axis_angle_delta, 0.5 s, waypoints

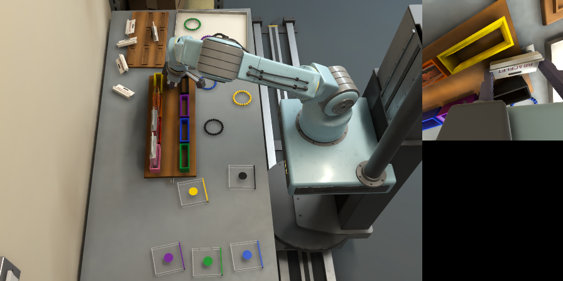R 543 -180 26, 23 -9 -97, -24 -97 4, 72. Base. Camera 442 833 1281, -2 -53 -85, -100 3 0

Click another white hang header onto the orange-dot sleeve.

position: 0.0 0.0 -0.1; rotation: 1.00 -0.03 0.00 0.5; gripper: 3.3
base: 0.0 0.0 0.0
